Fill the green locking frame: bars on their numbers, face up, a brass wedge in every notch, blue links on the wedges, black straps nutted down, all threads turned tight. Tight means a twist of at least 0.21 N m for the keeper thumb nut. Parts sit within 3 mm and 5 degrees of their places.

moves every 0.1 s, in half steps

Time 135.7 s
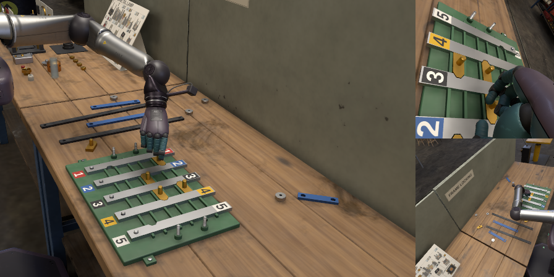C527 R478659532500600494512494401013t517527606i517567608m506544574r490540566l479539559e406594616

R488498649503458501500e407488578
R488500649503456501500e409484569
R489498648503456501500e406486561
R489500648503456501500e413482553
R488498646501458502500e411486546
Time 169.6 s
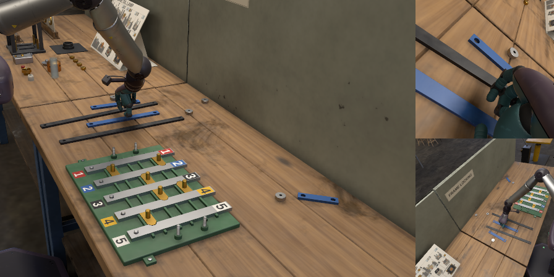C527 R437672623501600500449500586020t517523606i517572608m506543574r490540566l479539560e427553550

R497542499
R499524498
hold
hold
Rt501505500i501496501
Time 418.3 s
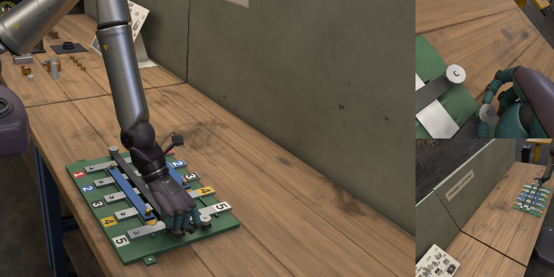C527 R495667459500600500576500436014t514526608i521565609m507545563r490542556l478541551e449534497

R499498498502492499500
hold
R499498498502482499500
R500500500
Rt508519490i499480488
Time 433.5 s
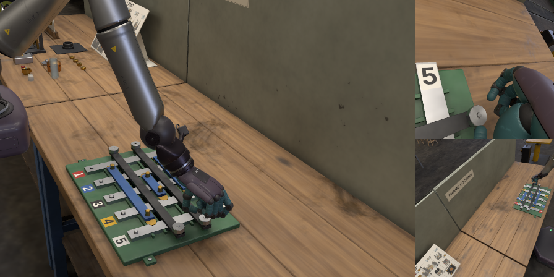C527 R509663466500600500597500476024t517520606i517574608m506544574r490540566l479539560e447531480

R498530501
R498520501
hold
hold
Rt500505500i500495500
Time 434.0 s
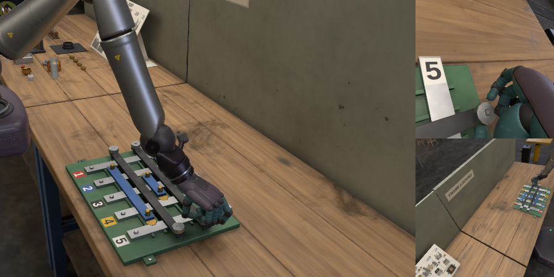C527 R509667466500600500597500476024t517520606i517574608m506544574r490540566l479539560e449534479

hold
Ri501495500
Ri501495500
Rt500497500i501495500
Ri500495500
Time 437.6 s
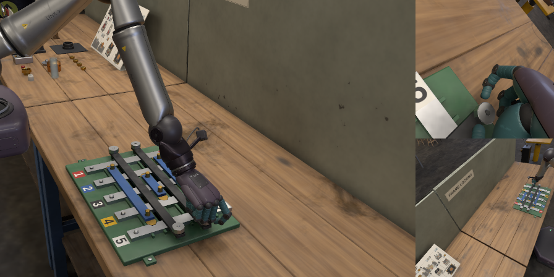C527 R509667467500600500579501439023t519520607i525572608m506544566r490542559l478541553e450539509

Rt498502499i493500499
R497500499500496500500m500500504r500500503l500500503
R499500498500490500500i497499500m500500502r500500502l500500502
R499500498500480500500i498500500r500500502l500500502
R502500499499472498500m500500501
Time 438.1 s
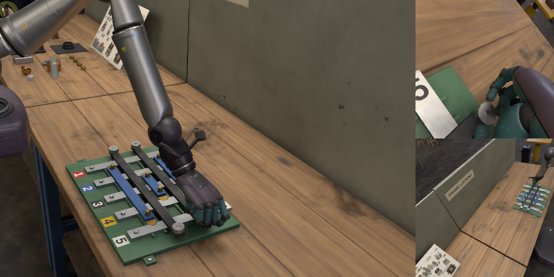C527 R509667467499600500582501443021t517522606i518572608m506543573r490541564l478540558e451538505

R502500499501470497500i499500500
R502498499501476497500r500499501
R500498500502484499500
hold
hold
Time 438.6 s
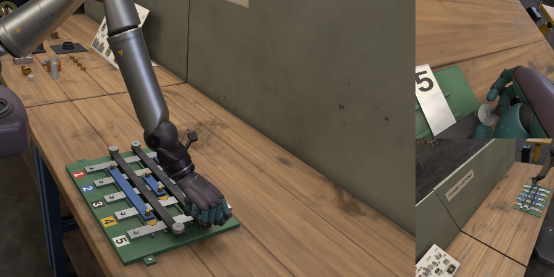C527 R510667467500600500590500456021t516522606i517572608m506543574r490540566l478540559e451536493

hold
R496500498
R495500496t501505500i501495500
hold
Ri501495500
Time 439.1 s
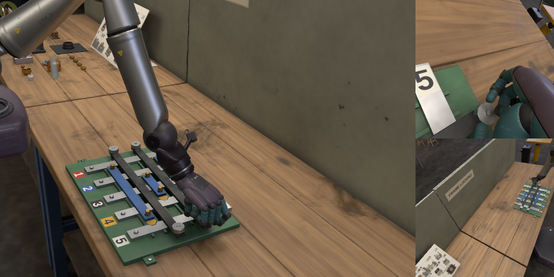C527 R509668467500600500590500457017t517524607i517569608m506543574r490540566l478540559e451536492

Rt499498500i500495500
Ri500495500
Rt500502499i500497499
Rt501511496i502492495m500500497r500501498l501500498
Rt501515495i502490494r500500497
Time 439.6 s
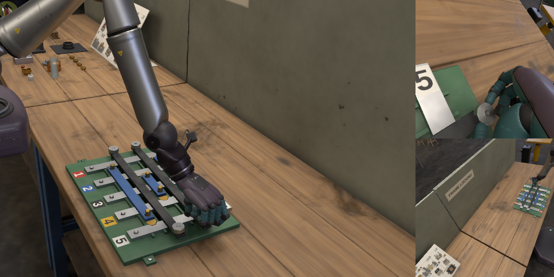C527 R509668466500600500590500457015t517524606i518565607m506543574r490540566l479540559e451536492

R497498499500502500500t500508497i501494497m500500497l501500497
R499498498498510501500t500507498m500500497r500500497
R498500497498520501500m500500497r500500497l500500498
R498500497498528501500t500508497i501492496m500500497l500500498
R498500497500534500500t501510496i502490495m500500497r500500497l500500498
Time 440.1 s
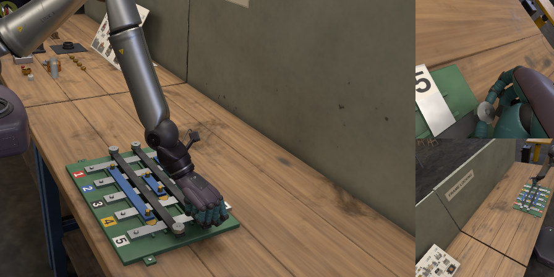C527 R509667466500600500586500449014t517526607i517565607m506543568r490540561l479540555e451537499

R498500497499534498500t502512495i502488494m500500497l500501498
R497500495499534498500t503514494i503487493m500500497r500501497l500501498
R495500496499534498500t504516493i503485492m500500497l500501498
R495500496500534500500i503484492m500501498r500501498l500501498
R497498495500524500500m500501498
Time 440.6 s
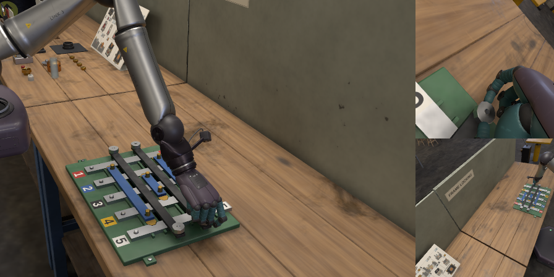C527 R509667466500600500572500431013t514526607i520565607m506544564r490541558l478541552e450544519

Rm500501499r499501499l500501499
R498500497500506500500
Rt506516492r500501499
hold
hold
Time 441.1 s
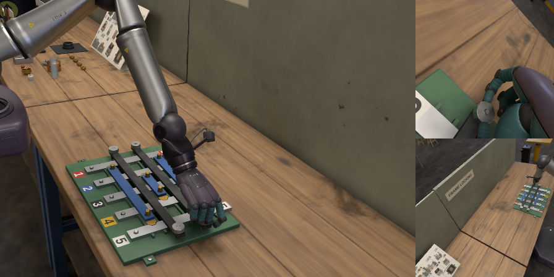C527 R509667466500600500568500427014t514527607i521565608m506545563r490542556l478542551e449547524

R497500495500516500500t507516492r500501499
R495500496500528500500
R496500498500526500500
R498500497500518500500t509516492
R497500495
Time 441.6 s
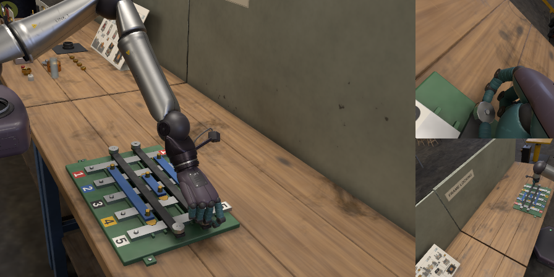C527 R509667467500600500560499420013t512527607i522566608m506545563r490543556l478542551e447554533

hold
Rt511517491
hold
R499500498500500500500
hold
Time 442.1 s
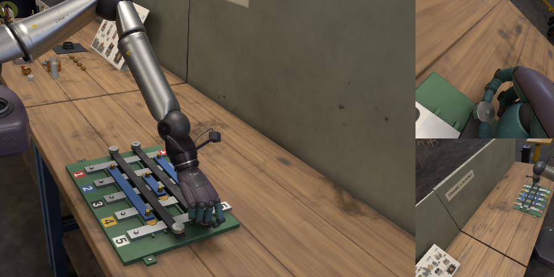C527 R509667467500600500559499419013t513527607i522566608m506545563r490543556l478542551e447555534

Rt512517491
hold
R499500498500500500500
hold
hold
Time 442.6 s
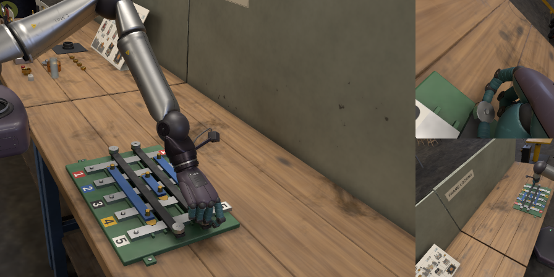C527 R509667467500600499561499421013t514527607i522566608m506545563r490543556l478542551e447553533

hold
Rt508513495i499487493
Rt503504499i499496499
Rt500499500i500501500
Rt500496501i501503500
Rt500494500i501506500m500500501r500500501
Rt502494500i498507500m500499505r500497503l500500503
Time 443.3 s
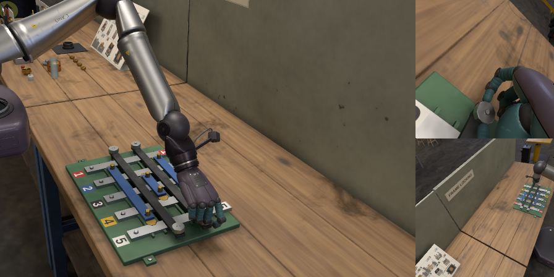C527 R509667467500600500560499420018t513523608i522568608m506545563r490543556l478542551e447554533

Rt502498499i497504500m500500506r500498506l501498505
Rt503500499i496501500m500500506r500499504l501497505
Rm500500506r500500506l501498504
Ri497499500m500499505l500500503
Rr500500504l500500502
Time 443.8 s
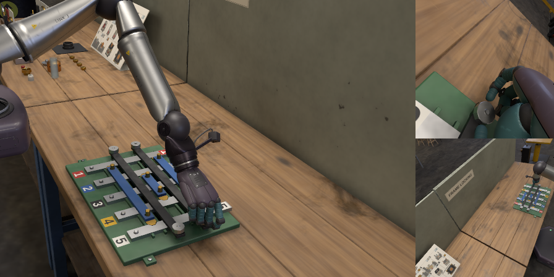C527 R509667467500600499560499420022t516521606i518572608m506544572r490540564l479539557e447554533

Rm500500502l500500502
hold
Rr500500501
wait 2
R499498498500502500500
R499498498500504500500
hold
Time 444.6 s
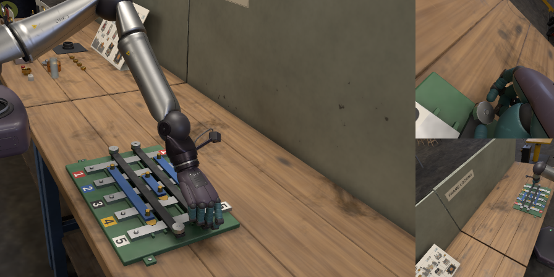C527 R509667466500600499559499419022t516521606i517572608m506544574r490540566l479539559e447555534

hold
R500498500500502500500
hold
hold
hold
R498492497
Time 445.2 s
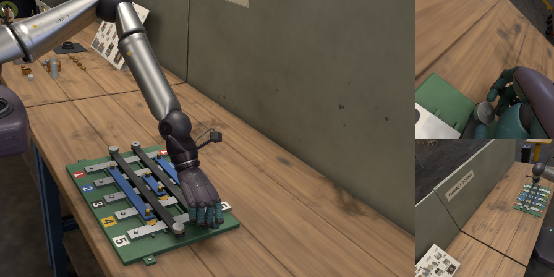C527 R509667467500600499558499418022t516521606i517572608m506544574r490540566l479539559e446556535

R494482494
R490466492500496500500
R483458489500492500500t500499500i500502500
R467464479501484502500
R453476469501476502500
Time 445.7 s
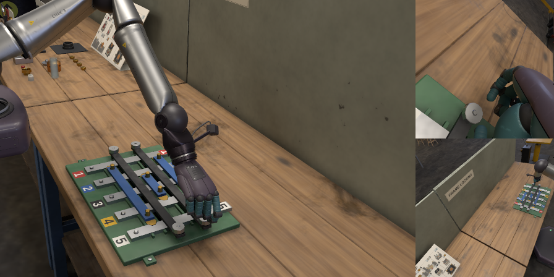C527 R507661465500600499561499421023t516521606i517573608m506544574r490540566l479539559e445548531

R439492461501470502500
R435500459500466500500
R446506469502470499500
R462508479501478497500
R482506490
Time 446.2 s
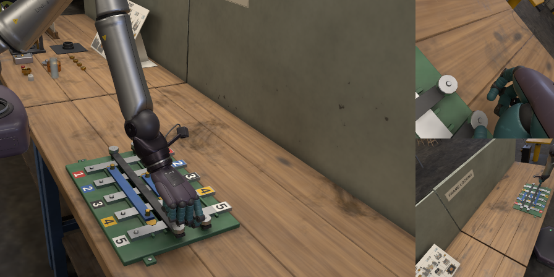C527 R495661458500600499576500435023t516520606i517574608m506544574r490540566l479539559e446530500

R491504497
R496500498500498500500
hold
hold
hold
